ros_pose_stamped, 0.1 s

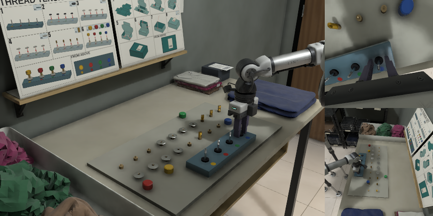R 578 -83 51, 1 0 -100, 9 -100 0, 33. Base. Camera -42 793 597, 70 -59 -40, -64 -77 0
pose: {position: {x: 0.5776, y: -0.0826, z: 0.0512}, orientation: {x: -0.999, y: -0.047, z: -0.005, w: 0.001}}
gripper: {position: 0.0328}
base: {forward: 0.0000, left: 0.0000, turn_left: 0.000}

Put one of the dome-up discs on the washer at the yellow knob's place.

pose: {position: {x: 0.5781, y: -0.0807, z: 0.0692}, orientation: {x: -0.998, y: -0.064, z: -0.005, w: 0.001}}
